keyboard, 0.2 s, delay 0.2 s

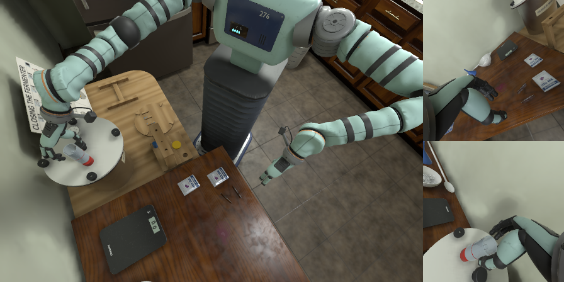R -376 540 222, 0 100 0, -62 0 -79, 47, tips 11 9 104, 20 68 105, 3 69 105. L 244 646 188, 0 100 0, 71 0 71, 32, tips 13 -17 104, 17 -61 105, 3 -62 105. Base. Camera 868, 7 90 44, 100 -7 0

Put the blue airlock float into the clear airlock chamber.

R> d40 r9 w8 k1 q2 j1 z8 thumb 1 1 0
